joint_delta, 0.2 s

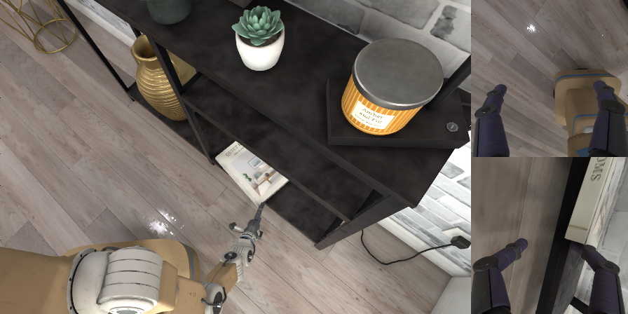R joints 8 11 15 50 3 14 22, 338 -518 76, 71 -36 -60, 54 -28 80, 64, tips 0 -41 146, 0 39 147. L joints 170 24 -127 92 -84 50 -128, 458 279 661, -3 0 -100, 0 -100 0, 126, tips 0 75 146, 0 -74 147. Torso joints 19. Camera 95 -514 1253, 39 6 -92, -7 -99 -10

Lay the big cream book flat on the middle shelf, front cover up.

R484485511538519487499505t500498500i500504500
